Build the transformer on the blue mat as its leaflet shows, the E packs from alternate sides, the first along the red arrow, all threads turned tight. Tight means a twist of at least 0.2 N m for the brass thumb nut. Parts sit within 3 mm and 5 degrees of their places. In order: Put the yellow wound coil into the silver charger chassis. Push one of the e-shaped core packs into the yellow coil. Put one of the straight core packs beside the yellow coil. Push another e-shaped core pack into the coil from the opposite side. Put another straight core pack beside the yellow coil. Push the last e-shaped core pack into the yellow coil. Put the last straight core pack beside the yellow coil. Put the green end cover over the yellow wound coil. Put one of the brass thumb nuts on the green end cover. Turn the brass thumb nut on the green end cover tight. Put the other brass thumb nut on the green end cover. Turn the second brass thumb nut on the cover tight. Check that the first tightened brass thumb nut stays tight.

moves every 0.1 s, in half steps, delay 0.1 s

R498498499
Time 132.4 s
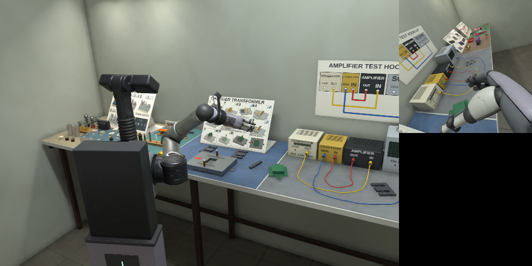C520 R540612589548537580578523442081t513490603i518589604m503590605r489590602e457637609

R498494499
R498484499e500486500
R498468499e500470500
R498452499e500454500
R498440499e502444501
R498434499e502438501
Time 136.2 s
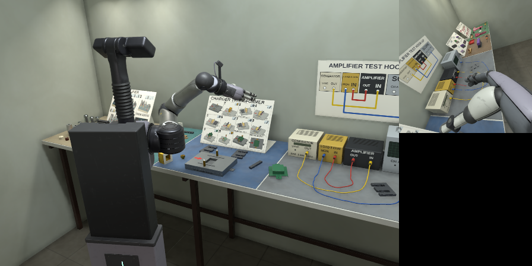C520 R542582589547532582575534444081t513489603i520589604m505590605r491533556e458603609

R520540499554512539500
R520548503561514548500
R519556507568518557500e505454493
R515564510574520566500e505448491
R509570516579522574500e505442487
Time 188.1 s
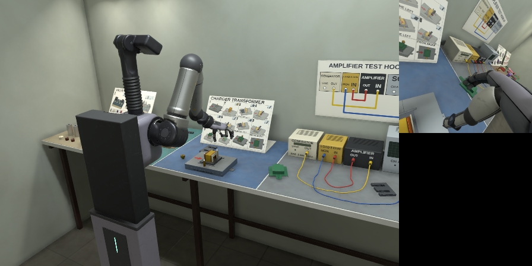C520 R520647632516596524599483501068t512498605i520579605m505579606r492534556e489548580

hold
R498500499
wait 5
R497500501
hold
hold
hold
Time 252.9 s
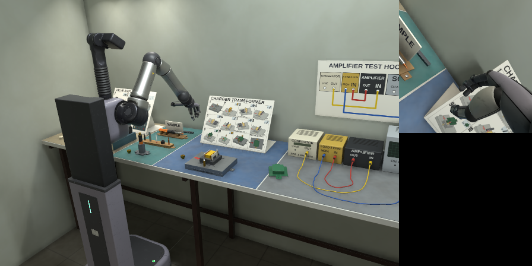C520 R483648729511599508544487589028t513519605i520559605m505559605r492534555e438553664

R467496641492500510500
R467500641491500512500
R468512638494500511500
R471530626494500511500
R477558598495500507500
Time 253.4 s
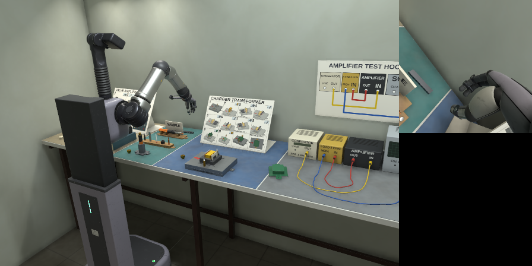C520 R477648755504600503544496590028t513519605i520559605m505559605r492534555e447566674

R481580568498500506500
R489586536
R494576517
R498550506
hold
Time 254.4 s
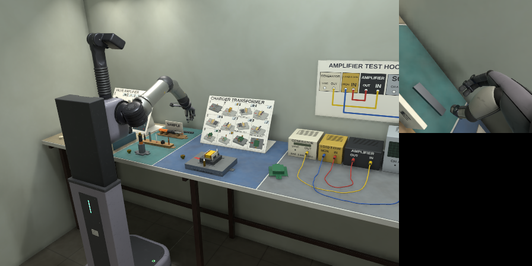C520 R473666772499600500544500590028t513519605i520559605m505559605r492534555e448587686

hold
R499496497
hold
R500496496
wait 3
R494520500
R491544501
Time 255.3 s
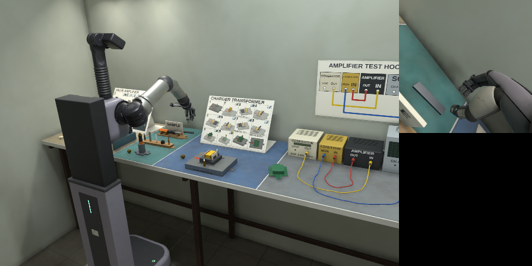C520 R473666771499600500544500590028t513519605i520559605m505559605r492534555e448586686

R487568500
R487578500
R490572498
R492562499500502500500
R496550500
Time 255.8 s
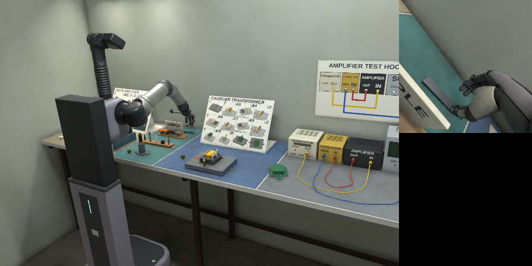C520 R471678771499600500544500590028t513519605i520559605m505559605r492534555e446593689

R496544499
R496528499
hold
R498502499
hold
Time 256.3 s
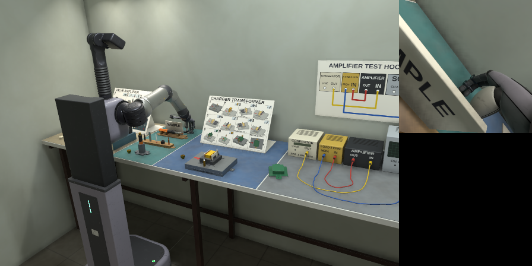C520 R471686771499600500545500589028t513519605i520559605m505559605r492534555e445600691

Rt500505500i500496500m500496500
Rt500506500i500495500m500495500
Rm500495500
Rt500505500i500495500m500495500
Rt500505500i500495500m500495500
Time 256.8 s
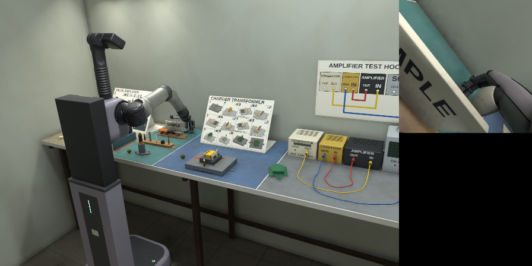C520 R471686771499600500545500589018t513524605i520555605m505555605r492534555e445600691

Rt500505500i500495500m500495500
Rt500501500i500499500m500499500
Rt501509497i499497499m500497498r500500499
Rt501516494i499494497m499494496r500500497
Rt502521492i498491497m499491496
Rt502519493
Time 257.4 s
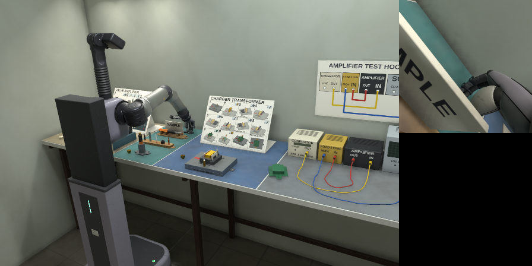C520 R471686771499600500545500589012t513528604i520552605m505552605r492534554e445600691

Ri498490497m500490496r500500498
Rr500500498
Rr500500498
hold
Rr500500498
hold
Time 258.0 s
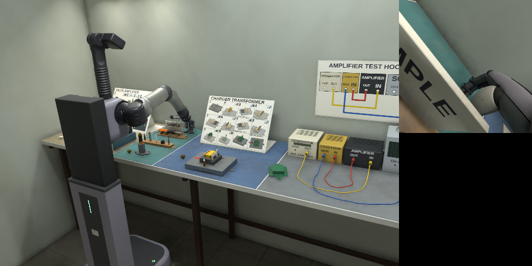C520 R471686771499600500545500589011t513528604i519551605m506551605r492534550e445600691

Re510502495
R498498499r500501498
Re525508490
hold
Re528510487
R498496499m499491496r500501499e527508484
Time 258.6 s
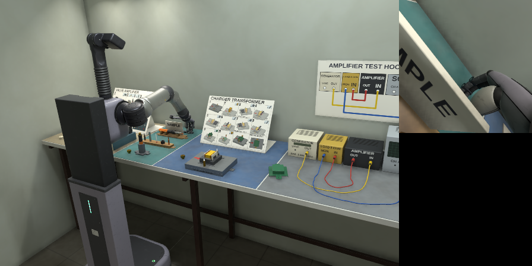C520 R471686771499600500545500589011t513528604i519551605m506551605r492535547e448601689

R498492499
R498480499
R498456499
R498428499
R498400499
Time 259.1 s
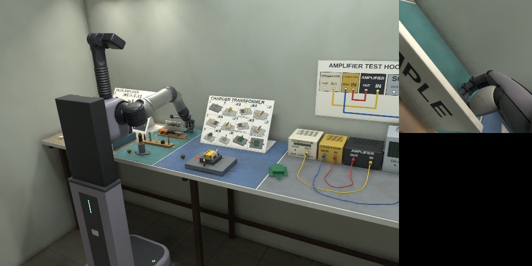C520 R471684771499600500545500589011t513528604i519552605m505551605r492536547e451600687

R499386497
R499378497
R500378496
R500378487500506500500t501519493
R502390473500514500500e499426463
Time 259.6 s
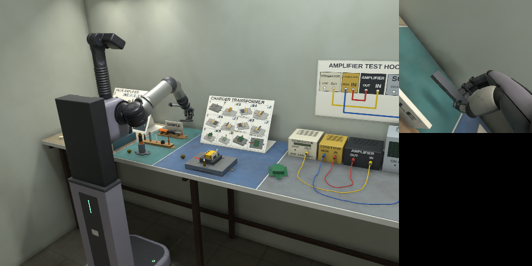C520 R471663771499600500545500589011t513528604i519552605m505551605r492536547e453586683

R505418451500528500500e487420461
R509448431500538500500e475418465
R511474419501546498500e460422470
R512488415501550498500
R513496413501550498500
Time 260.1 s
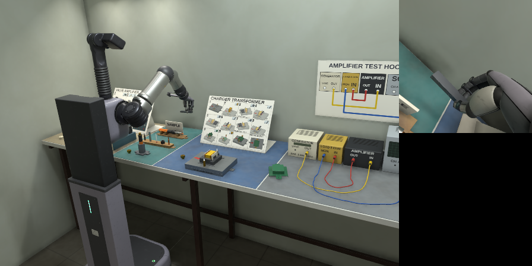C520 R472648763499600501558500581011t513528604i519552605m505551605r492536547e450570676

R514496411502550501500
R514498411502550501500
R514496411502552501500
R513498413501552498500
R513496413501550498500
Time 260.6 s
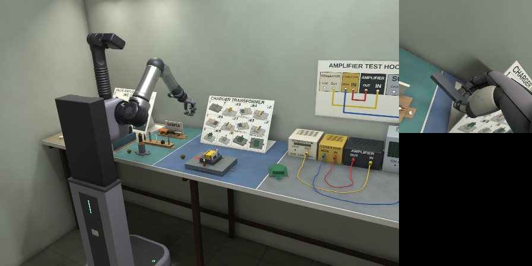C520 R476647744500600502584499554011t513528604i519552605m505551605r492536547e439559672

R513498413500550500500
R513498413502550501500e472478483
R513498413502550501500
R513498413502550501500
R513498413502550501500
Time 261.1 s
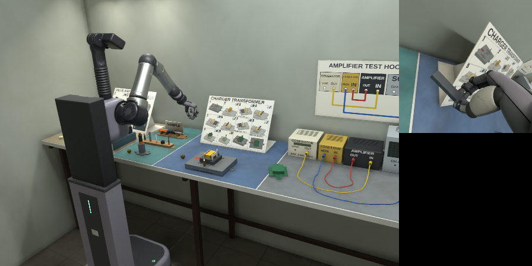C520 R479647727501600503598498521011t512528604i519552605m505551605r492536547e431554669

R512498415502550501500
R512498415502550501500
R512498415502550501500
R513498413500550500500e497488484
R513498413500548500500e502488484
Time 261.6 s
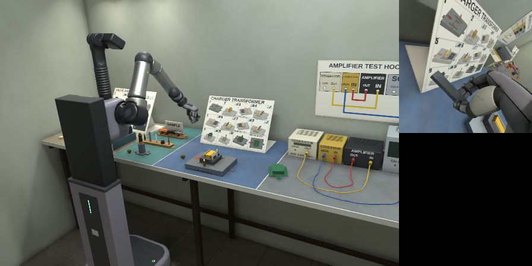C520 R482647710502600505599499486011t512528604i519552605m505551605r492536547e427551666

R512498415502548501500e504488482
R510498421502546501500e504490484
R508498433502538501500
R505498451502528501500
R502498471500516500500
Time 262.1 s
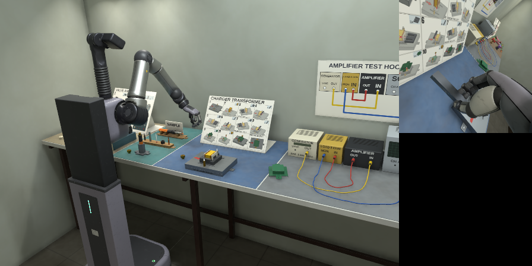C520 R485647693502600505589500455011t512528604i519552605m505551605r492536547e427549663

hold
hold
hold
hold
R497498501500500500500
B499498500
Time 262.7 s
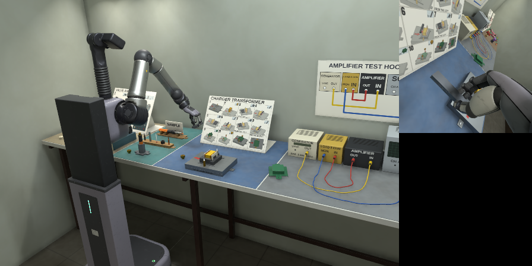C520 R485648690503600505586500449011t512528604i519552605m505551605r492536547e427549662

B493493500
B485484500
Rt500519493m500492497 B476474500
B469465500
B462459500
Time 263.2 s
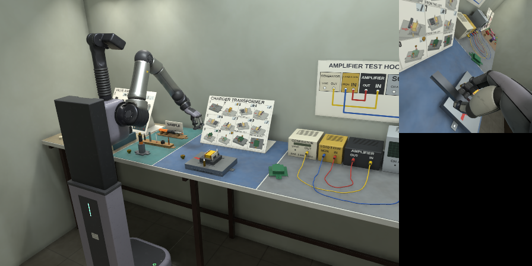C520 R488647681503600505586500449011t512528604i519551605m505551605r492536547e430549655

B458454500
B455451499
B455450499
B456452500
B459455500
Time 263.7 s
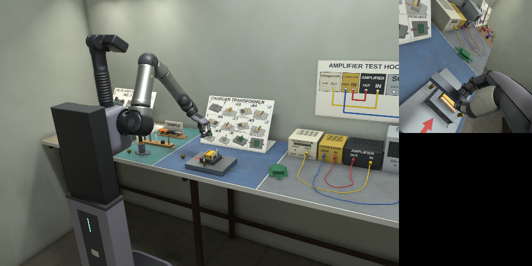C520 R498648648503600505586500449011t511528604i519551605m506552605r492536547e439549624

Rt503518493i500491497m499490496 B464461500
B470468500
B478476500
B487485500
hold
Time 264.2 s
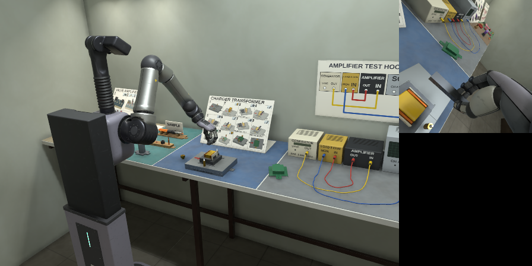C520 R505647625503600505586501449011t512528604i521551605m505552605r492536547e446549599

hold
hold
hold
hold
hold
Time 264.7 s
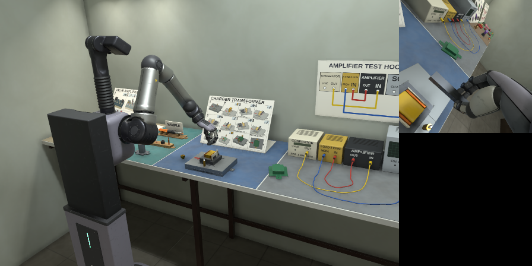C520 R505648625503600505586500449011t512528604i521551605m505552605r492536547e447549598

R498498499
Rt504519493
hold
hold
R501524498
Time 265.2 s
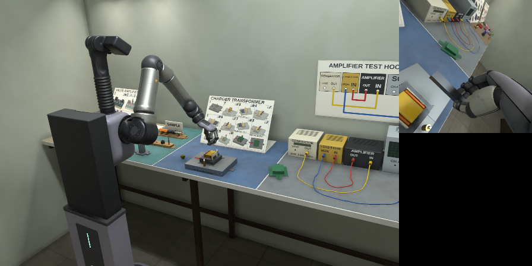C520 R505648625503600505586500449011t513528604i521551605m505551605r492536547e447549598

R503552497
R506584496
R506602496
R497598501e506566575
R488580504e499558561
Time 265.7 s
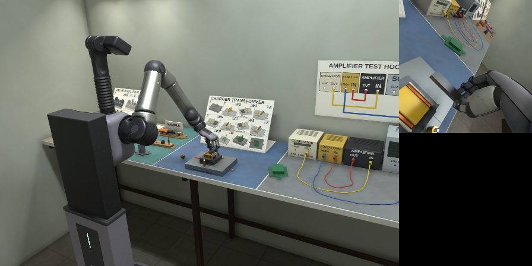C520 R506661624502600505586500449011t513528604i521551605m505551605r492536547e448555606

R485548505501500498500e497536537
Re495520519
hold
R498500499
hold
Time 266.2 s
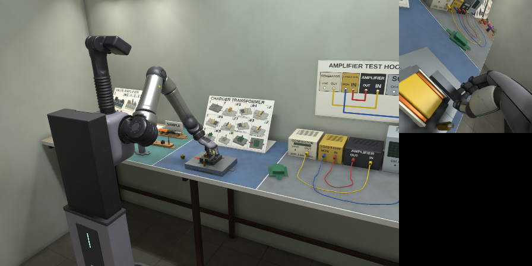C520 R505670625503600505586500449011t513528604i521551605m505551605r492536547e448562614

hold
R495508502498502499500
R492518504
R490526505
R492524504t502514495i498493497m500493497
R495516502t500505499i499498499m500498499
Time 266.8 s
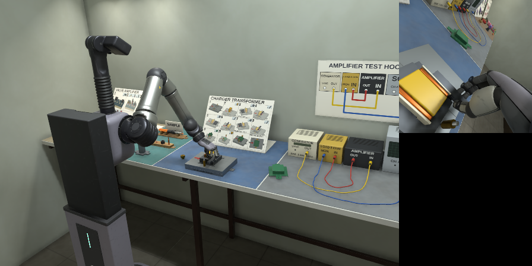C520 R504673626503600504585499448011t513528604i521551605m505551605r492536547e448565616

Rt500499500i500501500m500501500
Rt500498500i501502500m500502500
Rt500497500i501503500m500503500
Rt500496500i500504500m500504500
Rt500495500i499504500m500504500r500499504
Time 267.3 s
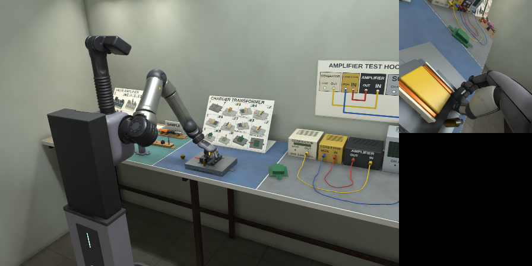C520 R504674626503600504585499448017t513525605i521554605m506554605r492536547e447566618

hold
Rt500498500r500499504
Rr500499505
hold
Rr500499504
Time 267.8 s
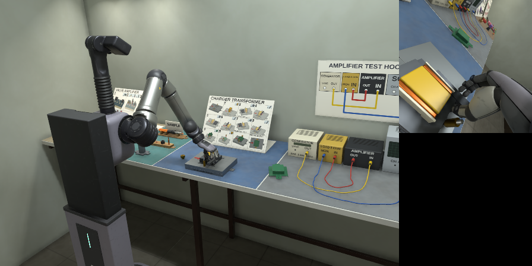C520 R504674626503600504585499448024t512521605i520557605m506557605r492534552e447566618

hold
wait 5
R497482497497500501500
R492466486494498504500
R488466457493498506500
R484482428493498506500e496472475
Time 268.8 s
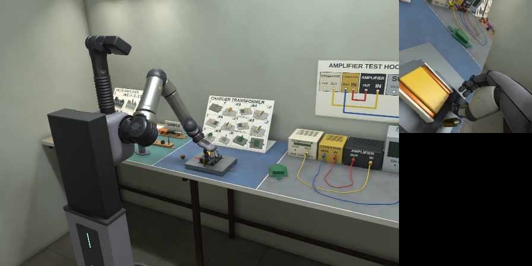C520 R503672625503600503585499448024t512521605i520557605m506558605r492534555e448565616

R487506425494500504500e492496497
R491524443
R500526477
R508520503
R514508520
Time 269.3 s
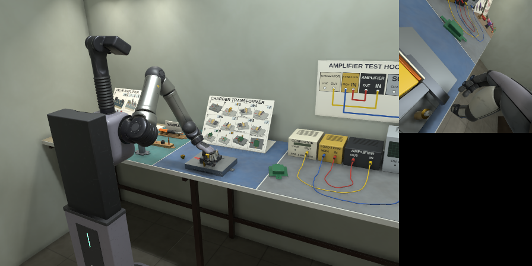C520 R501673614500600500586500449024t512521605i520557605m506558605r492534555e446563616

R517502528
R518500532
R519500535
R520500537
R519498535
